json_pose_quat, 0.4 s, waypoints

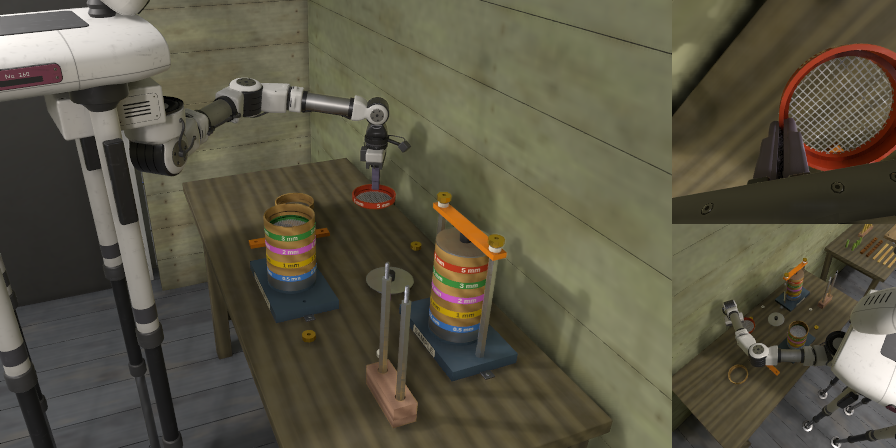R 855 19 900, 1 -1 -100, -66 -75 0, 2. Base. Camera -88 -1309 1673, 45 75 -49, 85 -52 0
{"arm": {"position": [0.855, 0.019, 0.900], "rotation": [0.001, 0.935, -0.354, 0.006], "gripper": 0.002}, "base": [0.000, 0.000, 0.000]}

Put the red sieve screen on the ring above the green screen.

{"arm": {"position": [0.769, -0.015, 0.988], "rotation": [0.000, 0.919, -0.394, 0.001], "gripper": 0.000}}
